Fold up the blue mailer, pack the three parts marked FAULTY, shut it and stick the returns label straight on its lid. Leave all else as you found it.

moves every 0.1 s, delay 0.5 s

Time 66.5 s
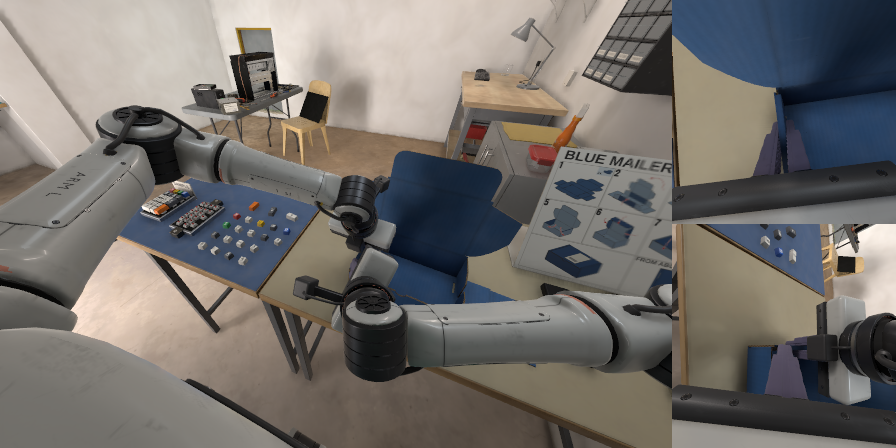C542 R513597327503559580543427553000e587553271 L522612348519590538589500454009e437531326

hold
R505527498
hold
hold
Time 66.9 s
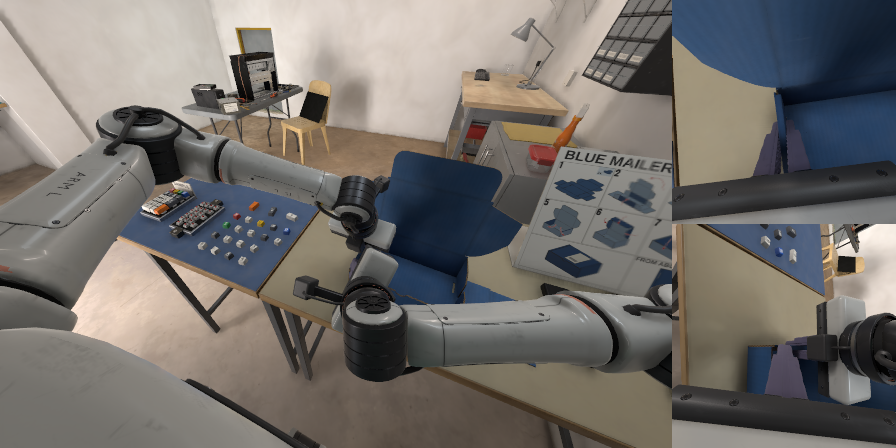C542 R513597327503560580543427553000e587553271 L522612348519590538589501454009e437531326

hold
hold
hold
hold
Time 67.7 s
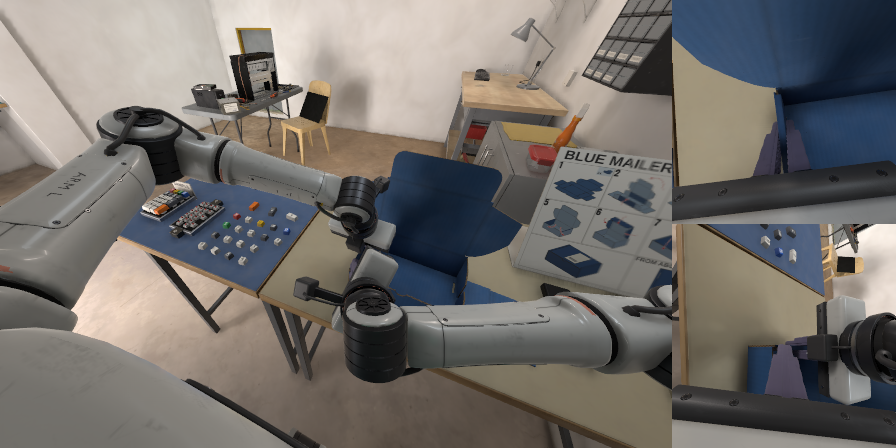C542 R513598327503559581543427552000e587553271 L522612348519590538589501454009e437531326

R528484479496500500500 L500500499
R543490481490499503500 L501499499
R552494485483497505500 L499499500
R556496487479497506500 L489500502500495500500e495495499
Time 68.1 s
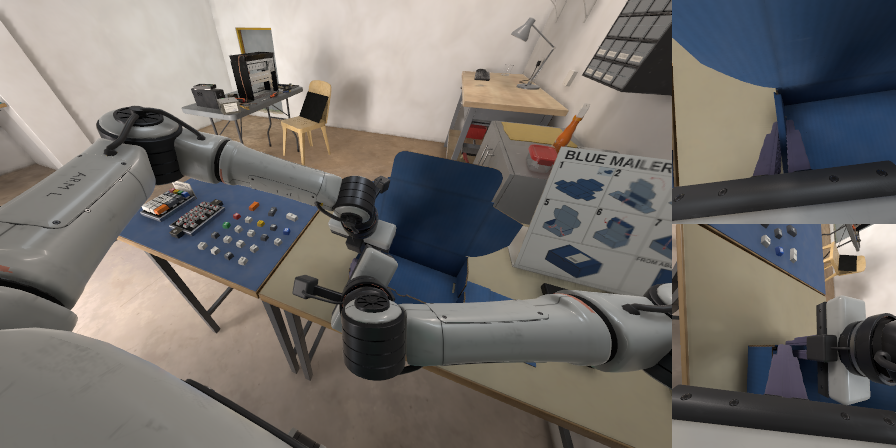C542 R514597327504561579543428554000e586553271 L522612348519591538589500454009e437531326

R556496487479497506500 L480500502500491500500
R555497487480497505500 L485500501500494500500
R556500487480497504500 L495502501
R557505487481498501500 L500506501
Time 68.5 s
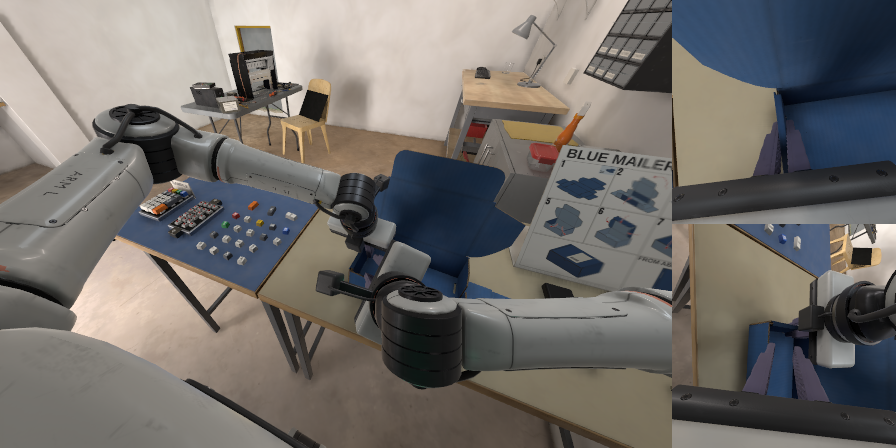C542 R522592320503567574543432559030e598548264 L522611347519591536589500454009e437530325

R557509486483498498500 L500510500
R556512486484497496500 L499510499
R556515488485496495500
R554523490487496495500
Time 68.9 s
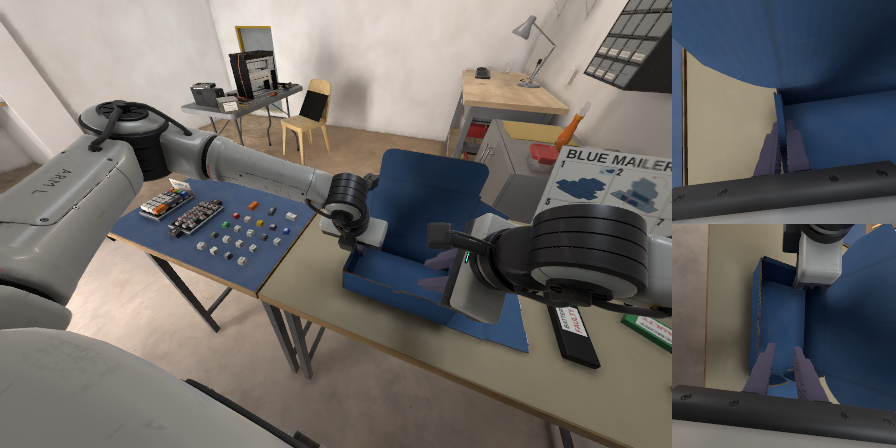C542 R549590313493587548544460580030e619542245 L517611347516591538592500461009e433529325

R551529490489496495500
R546533491490495496500
R540534494492495496500
R527533496495497497500 L499509499498500501500
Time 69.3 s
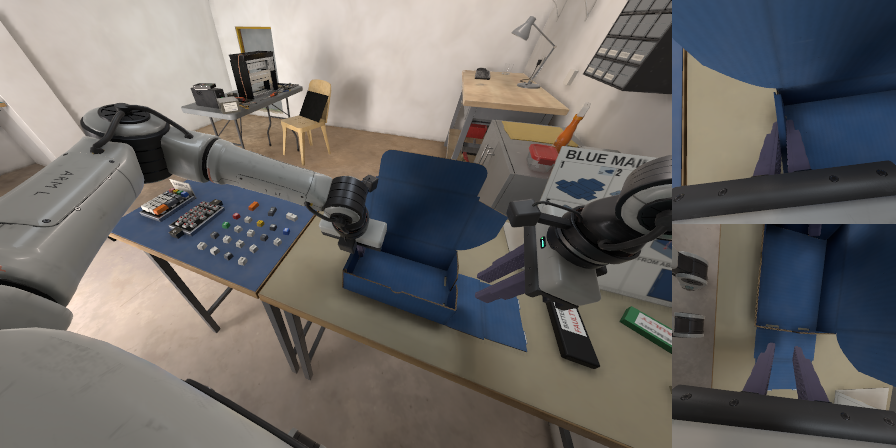C542 R574593308492597523541482589030e625540234 L517612348517591539592500461009e434530325

R515528499497498498500
R506517500499499498500
hold
hold
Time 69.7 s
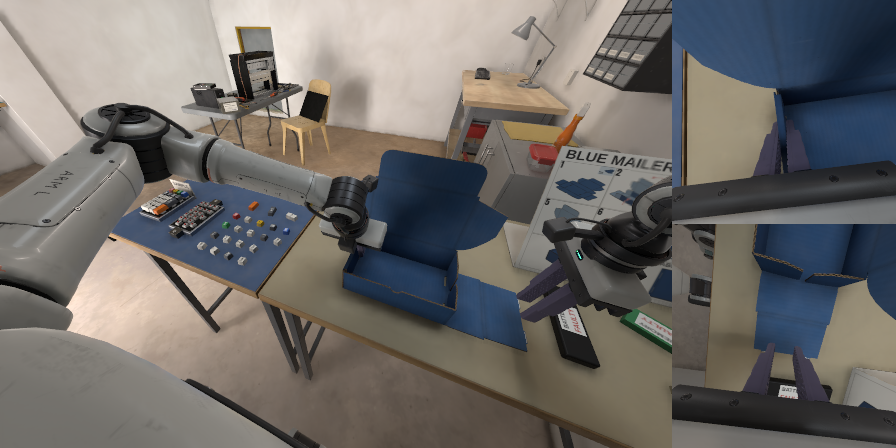C542 R596604303497600505534496594030e627543230 L517612348517591539592500461009e434530325

hold
hold
R501501501
R500502502
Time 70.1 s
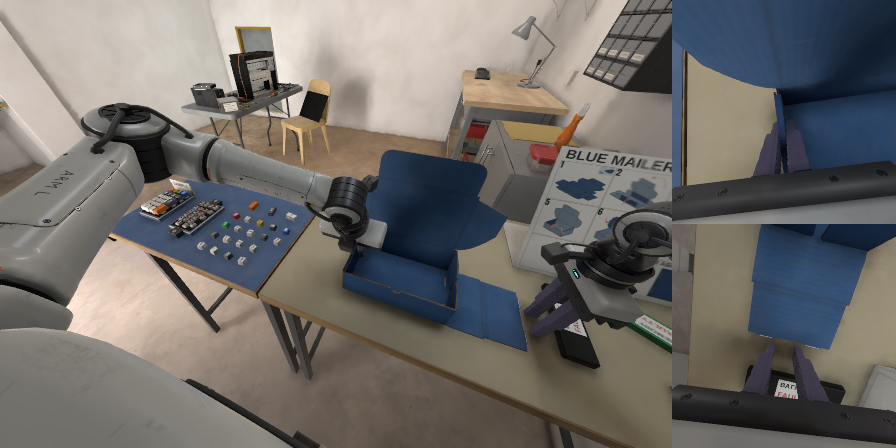C542 R604615302500600500530500595030e626546230 L517612348516590539592500461009e434530325

R497504503
R495505503e499498503
R495503503
R495501503
R493500503
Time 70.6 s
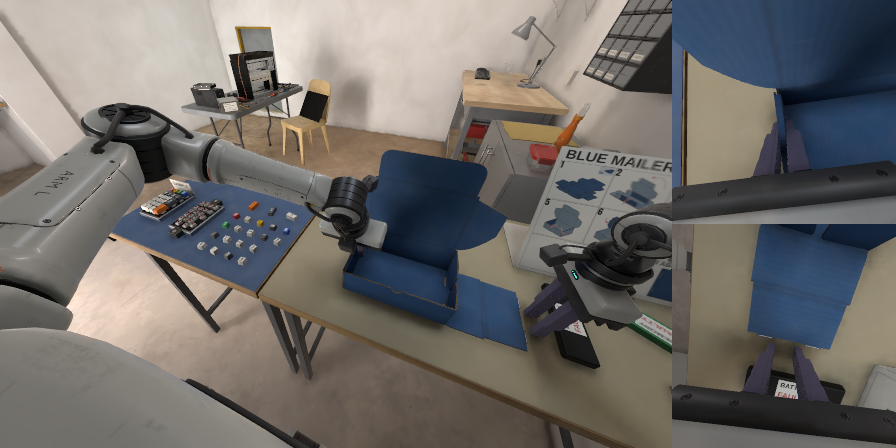C542 R605615302500600500530500595030e627546230 L517612348517590539592500461009e434530325

R493499504502499500500
R493498504508499499500
R494497503513499498500
R494496503515498498500
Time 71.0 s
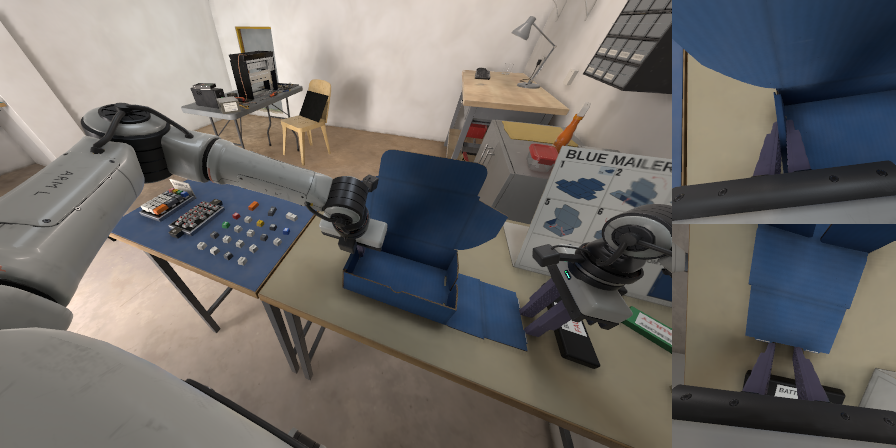C542 R603616303501600500531500595030e626546231 L517612348516590539592500461009e434530325

R493497503512501500500
R492498503507507504500
R493499503504510510500
R494498503504508516500
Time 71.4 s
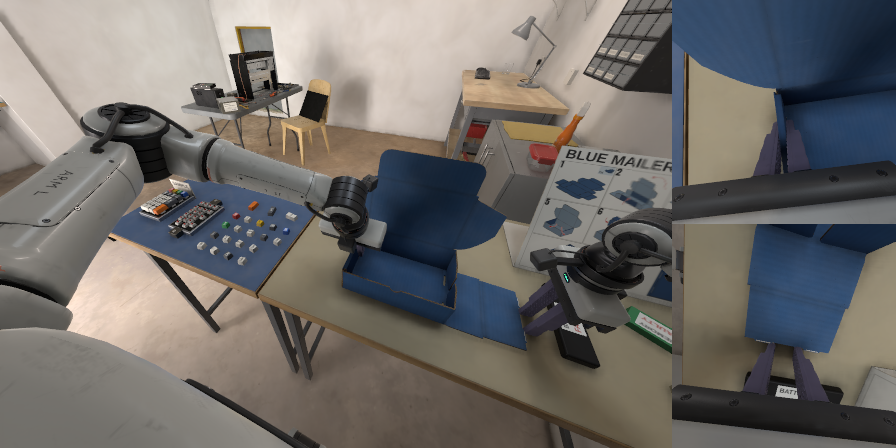C542 R602616303504600507531492595030e627546230 L516612348516590539592501461009e433530325

R494496503506506518500
R494493503510505516500
R492490504511503511500
R490487505509501507500
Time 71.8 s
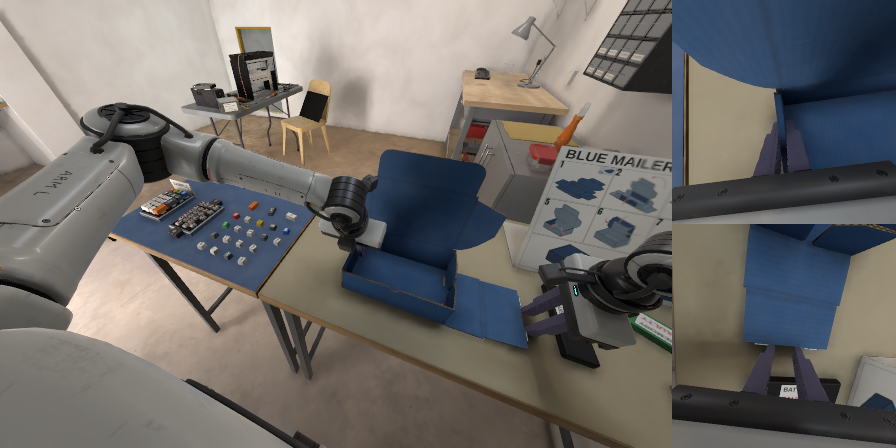C542 R602615302505598520538480590030e630546221 L516612348516590539592501461009e433530325

R488486506507500504500
R486486506506501502500
R484488507507501500500
R482491507508501499500
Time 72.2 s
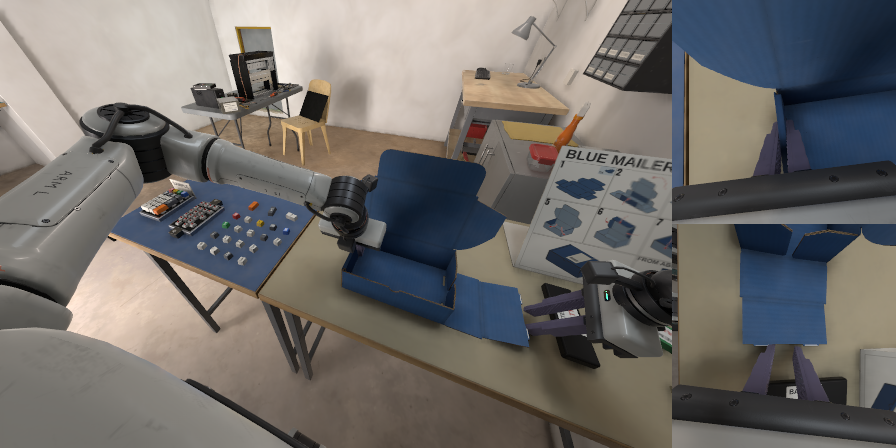C542 R601613302487595529549481585030e631547211 L516612348516590539592501461009e433530325

R486495506507501498500
R492498503 L500509497
hold
hold
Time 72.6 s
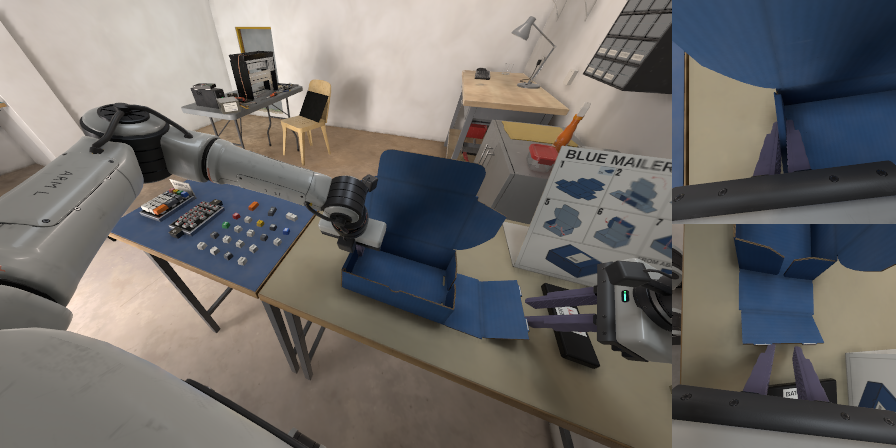C542 R599607304483590539551474582030e632546206 L516612349516591539592501461009e433530325

R493509500500500498520
R489516501500503498500
R496515502498517505500
R507510503496533512500
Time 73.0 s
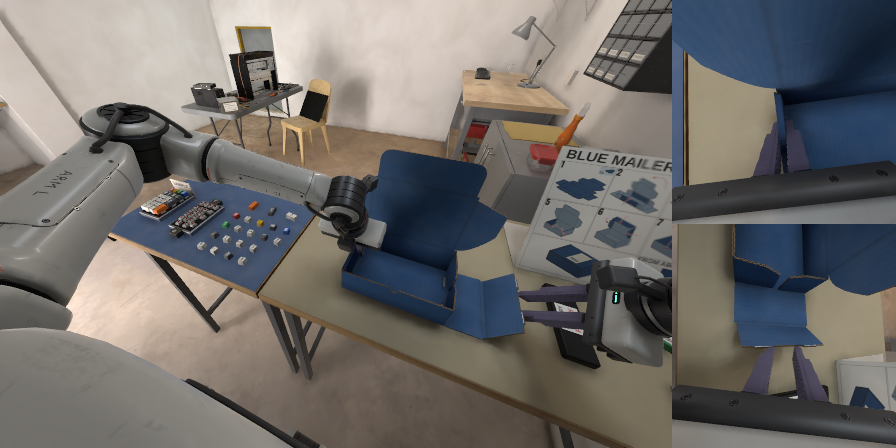C542 R594604306486587547551465578030e632546204 L516612348516591539592500461009e433530325

R505514500494542516500e498504511
R502518503494547514500
R498520504495549513500
R497518505496549512500
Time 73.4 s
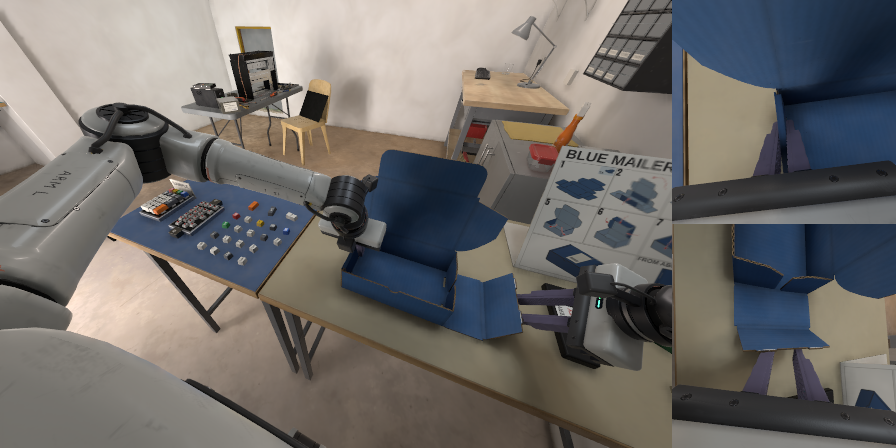C542 R592607306490587548555465576035e632547206 L516612348517591539592500460009e433530325

R494507505499548512500
R492503506501544512500
R496500512502527509500
R500499517502510507500
